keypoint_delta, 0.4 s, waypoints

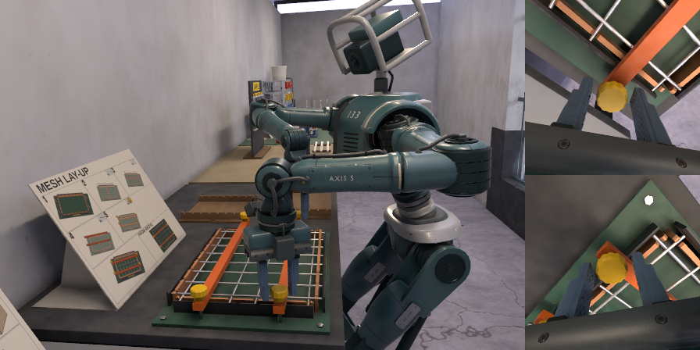R 80 370 1129, 0 100 0, 73 0 -69, 43. L 12 371 693, -1 100 0, 95 1 30, 43. Base. Camera 436, -1 22 98, 100 5 0

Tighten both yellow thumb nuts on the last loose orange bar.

R500500500483500449517500552 L499500500465499540538500460 B500500500
